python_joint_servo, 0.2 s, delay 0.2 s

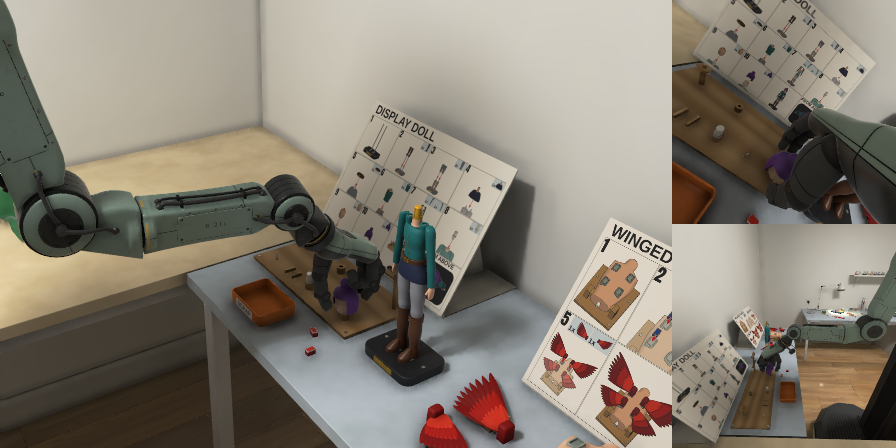R joints 3 5 83 8 -50 -12, 620 13 799, 2 0 -100, 99 11 2, 57, tips 19 19 148, 31 94 150, 8 95 150, -13 49 78. Torso joints 762. Camera 33 -1038 1590, 42 77 -47, 89 -46 2
arm.servo_j([0.051, 0.094, 1.441, 0.134, -0.876, -0.213])
arm.gripper.move(0.057)
arm.move_thumb(0.019, 0.019, 0.148)
arm.move_index(0.031, 0.094, 0.150)
arm.move_middle(0.008, 0.095, 0.150)
arm.move_ring(-0.013, 0.049, 0.078)
torso.move(0.762)

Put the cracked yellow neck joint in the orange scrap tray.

arm.servo_j([0.052, 0.084, 1.507, 0.129, -0.931, -0.205])
arm.gripper.move(0.058)
arm.move_thumb(0.019, 0.018, 0.148)
arm.move_index(0.031, 0.095, 0.150)
arm.move_middle(0.008, 0.095, 0.149)
arm.move_ring(-0.014, 0.048, 0.080)
